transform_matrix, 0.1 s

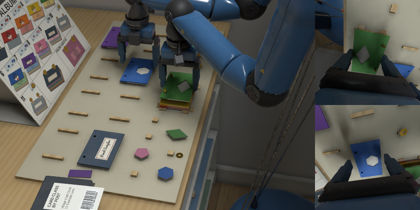R 545 -116 50, 0 0 -100, -100 -3 0, 94. L 396 -18 55, 0 0 -100, 100 4 0, 83. Base. Camera 105 1167 918, 23 -76 -61, -96 -27 -2
right matrix: 0.033 -0.999 0.000 0.545 -0.999 -0.033 0.001 -0.116 -0.001 0.000 -1.000 0.050; gripper: 0.094
left matrix: -0.041 0.999 -0.002 0.396 0.999 0.041 0.003 -0.018 0.003 -0.001 -1.000 0.055; gripper: 0.083
base: 0.000 0.000 0.000

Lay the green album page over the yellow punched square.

right matrix: 0.033 -0.999 0.002 0.545 -0.999 -0.033 0.001 -0.116 -0.001 -0.002 -1.000 0.050
left matrix: -0.041 0.999 -0.002 0.396 0.999 0.041 0.002 -0.018 0.002 -0.002 -1.000 0.044; gripper: 0.073
